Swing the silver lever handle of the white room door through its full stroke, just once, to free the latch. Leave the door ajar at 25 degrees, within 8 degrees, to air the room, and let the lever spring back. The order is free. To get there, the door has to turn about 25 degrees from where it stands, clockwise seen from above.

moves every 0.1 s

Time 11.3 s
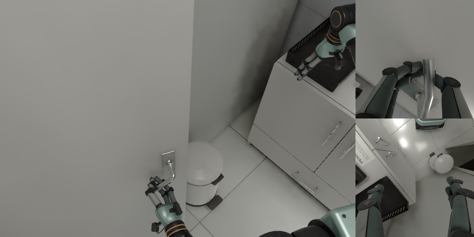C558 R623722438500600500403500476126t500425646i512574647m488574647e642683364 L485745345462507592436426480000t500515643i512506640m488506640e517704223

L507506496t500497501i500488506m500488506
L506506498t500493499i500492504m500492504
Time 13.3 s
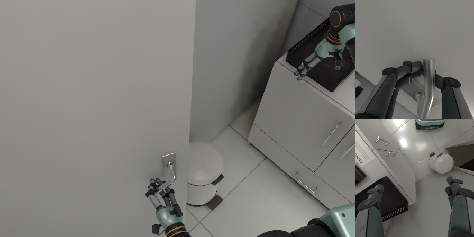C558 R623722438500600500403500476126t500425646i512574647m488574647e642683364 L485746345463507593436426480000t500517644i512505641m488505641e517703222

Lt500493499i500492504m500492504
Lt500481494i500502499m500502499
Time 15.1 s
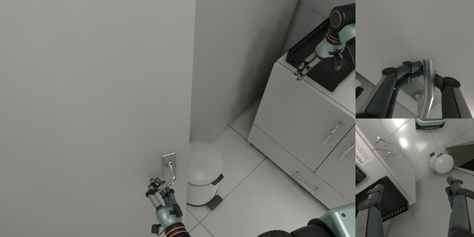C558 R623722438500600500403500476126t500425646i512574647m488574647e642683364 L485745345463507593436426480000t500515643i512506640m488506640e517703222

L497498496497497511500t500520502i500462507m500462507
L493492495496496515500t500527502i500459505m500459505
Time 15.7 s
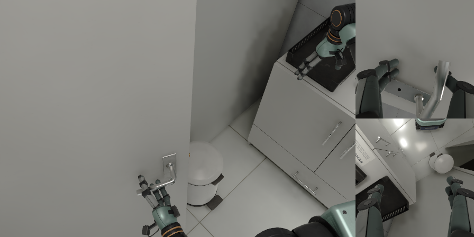C558 R624722439500600500403500476126t500425646i512574647m488574647e642683364 L479739342457504590465407488077t500552644i512458647m488458647e511698220

R501500499 L494480495494497518500t500504500
L497480497494497518500t500497501
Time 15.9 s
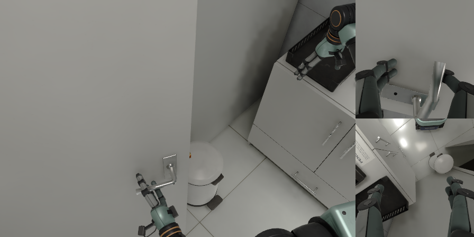C558 R623722439500600500403500476126t500425646i512574647m488574647e642683364 L478736341455503589475404491083t500555644i512455647m488455647e508695219

L498481497494497516500t500492501
L499483497494497514500t500492501
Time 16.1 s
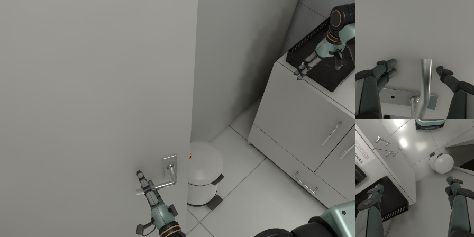C558 R624722439500600500403500476126t500425646i512574647m488574647e642683364 L477731340452501588491401496081t500553645i512455646m488455646e505693218

L501488496496498510500t500494501
L505493492498498505500
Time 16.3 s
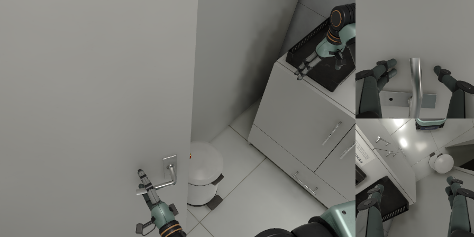C558 R624722439500600500403500476126t500425646i512574647m488574647e642683364 L477728339451500587499400500076t500548645i512455646m488455646e504692218

L508497486500497501500
L512499478501497500500
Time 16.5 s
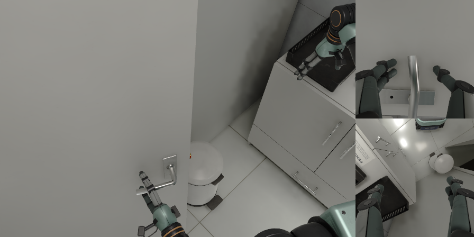C558 R624722439500600500403500476126t500425646i512574647m488574647e642683364 L478728337449500586500400500075t500547646i512455646m488455646e506691216

R501499499 L515499473501498500500
L515499472500498501500
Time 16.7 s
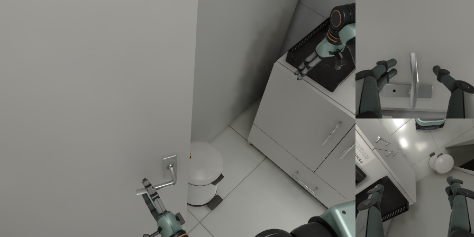C558 R624722439500600500403500476126t500425646i512574647m488574647e642683364 L481728331447500585500400500075t500547646i512455646m488455646e508688212

L514499471500498500500
L513499473500498500500
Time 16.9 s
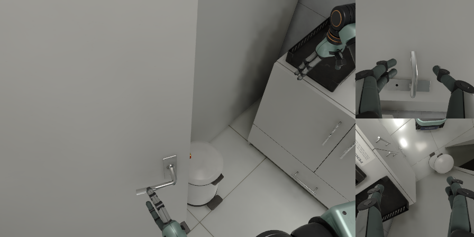C558 R624722439500600500403500476126t500425646i512574647m488574647e642683364 L484728325446500584500400500075t500547646i512455646m488455646e511685208

L511500477500498500500
L508500483
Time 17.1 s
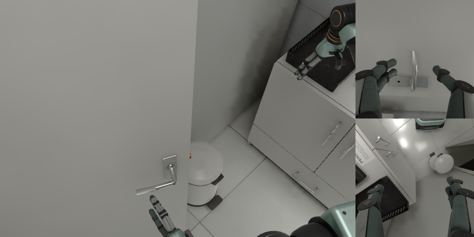C558 R624722439500600500403500476126t500425646i512574647m488574647e642683364 L486728321445500584500400500075t500547646i512455646m488455646e514683205

L505499489501499500500
L503499495
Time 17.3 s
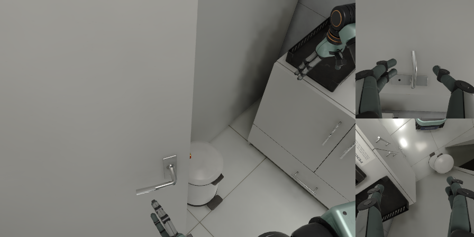C558 R624722439500600500403500476126t500425646i512574647m488574647e642683364 L487728317444500583500400500075t500547646i512455646m488455646e516682204

hold
hold
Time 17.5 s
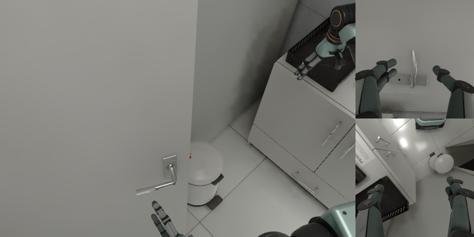C558 R624722439500600500403500476126t500425646i512574647m488574647e642683364 L487728317444500583500400499075t500547646i512455646m488455646e516682203

hold
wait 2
L501500498
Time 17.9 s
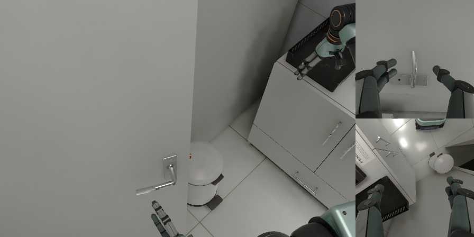C558 R624722439500600500403500476126t500425646i512574647m488574647e642683364 L487728317444500583500400499075t500547646i512455646m488455646e516682203

hold
L501500499
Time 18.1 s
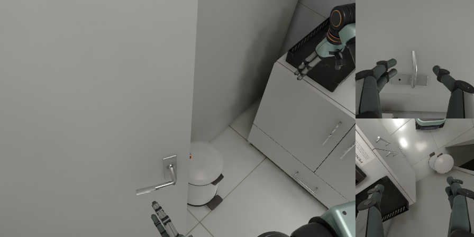C558 R624722439500600500403500476126t500425646i512574647m488574647e642683364 L487728317444500583500400500075t500547646i512455646m488455646e516682203

hold
hold
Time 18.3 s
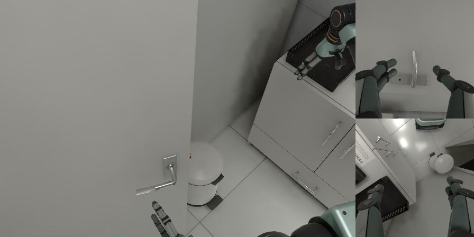C558 R624722439500600500403500476126t500425646i512574647m488574647e642683364 L487728317444500583500400500075t500547646i512455646m488455646e517682203

hold
hold
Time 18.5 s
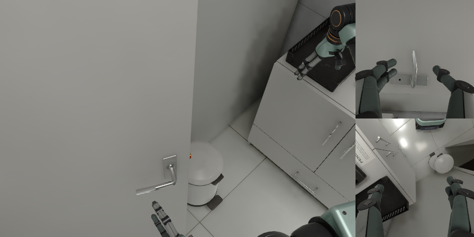C558 R624722439500600500403500476126t500425646i512574647m488574647e642683364 L487728317444500583500400500075t500547646i512455646m488455646e517682203

hold
hold
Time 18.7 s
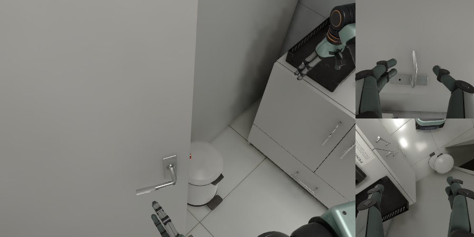C558 R624722439500600500403500476126t500425646i512574647m488574647e642683364 L487728317444500583500400500075t500547646i512455646m488455646e517682203

hold
hold
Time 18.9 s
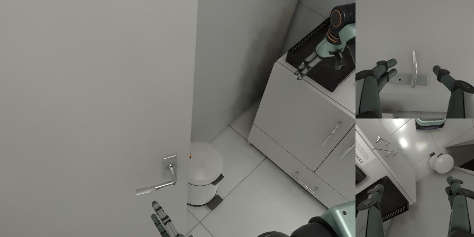C558 R624722439500600500403500476126t500425646i512574647m488574647e642683364 L487728317444500583500400500075t500547646i512455646m488455646e517682203

done
